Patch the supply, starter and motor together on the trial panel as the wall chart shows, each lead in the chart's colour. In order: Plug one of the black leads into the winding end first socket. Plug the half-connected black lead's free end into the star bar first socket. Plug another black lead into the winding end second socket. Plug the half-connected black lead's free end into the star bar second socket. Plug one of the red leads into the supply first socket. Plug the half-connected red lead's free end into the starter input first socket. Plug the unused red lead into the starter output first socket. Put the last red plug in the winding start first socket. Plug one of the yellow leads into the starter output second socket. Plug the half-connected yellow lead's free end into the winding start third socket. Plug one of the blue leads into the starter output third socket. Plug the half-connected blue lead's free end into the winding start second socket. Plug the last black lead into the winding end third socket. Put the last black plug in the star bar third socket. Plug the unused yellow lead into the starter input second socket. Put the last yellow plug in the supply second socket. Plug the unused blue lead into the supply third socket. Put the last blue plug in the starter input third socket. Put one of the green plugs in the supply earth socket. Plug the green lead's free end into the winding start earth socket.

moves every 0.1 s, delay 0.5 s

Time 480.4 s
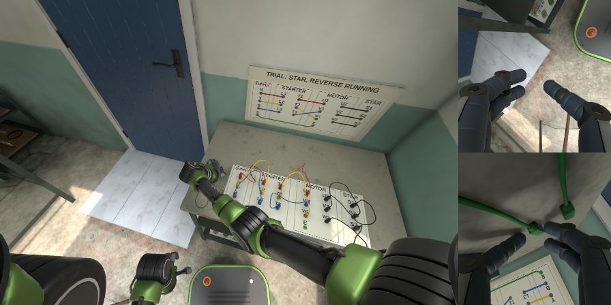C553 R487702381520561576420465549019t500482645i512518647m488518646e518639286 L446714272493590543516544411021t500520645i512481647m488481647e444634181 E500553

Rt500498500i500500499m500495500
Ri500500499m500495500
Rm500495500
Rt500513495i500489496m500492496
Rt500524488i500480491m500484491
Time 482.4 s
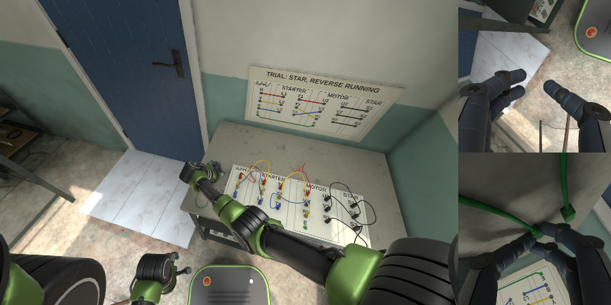C553 R487703381520562576420464549000t500494643i512514647m488499642e518639286 L447714272493590543516544411021t500520645i512481647m488481647e444634181 E500553

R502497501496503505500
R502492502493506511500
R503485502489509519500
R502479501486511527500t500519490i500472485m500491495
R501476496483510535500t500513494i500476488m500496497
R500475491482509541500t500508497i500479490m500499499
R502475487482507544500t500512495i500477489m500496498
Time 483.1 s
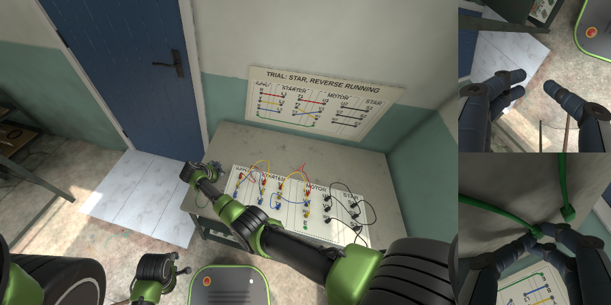C553 R487703381519563575422464550000t500494643i512514647m488497641e519639286 L447714272493590543516544411021t500520645i512481647m488481647e444634180 E500553

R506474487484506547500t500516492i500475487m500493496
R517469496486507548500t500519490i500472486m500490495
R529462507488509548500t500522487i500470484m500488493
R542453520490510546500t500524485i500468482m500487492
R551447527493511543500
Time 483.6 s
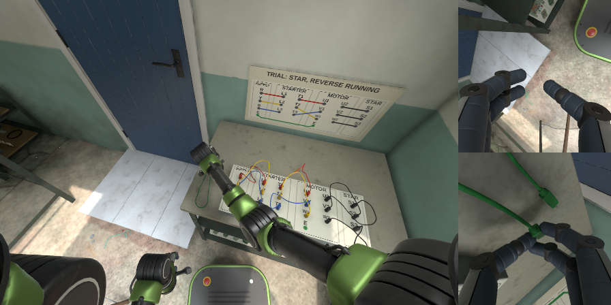C553 R487696380499581559447449568000t500493644i512514647m488499642e526641288 L447714272493590543516544411021t500520645i512481647m488481647e444634180 E500553

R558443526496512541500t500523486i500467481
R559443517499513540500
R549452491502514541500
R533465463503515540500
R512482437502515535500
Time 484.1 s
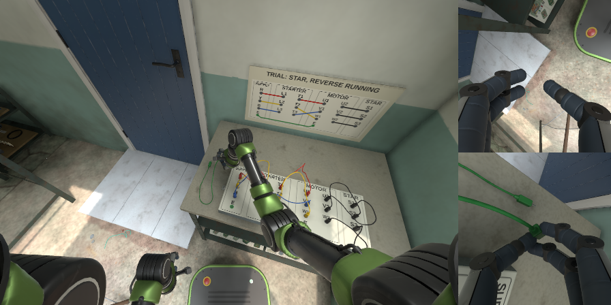C553 R494683381456576548490443581000t500494643i512514647m488497641e541646288 L446714272493590543516544411021t500520645i512481647m488481647e444634180 E500553

R495495422500514528500
R483505415497512522500
R478509412495511517500
R479510411493511515500
R483509410491513513500
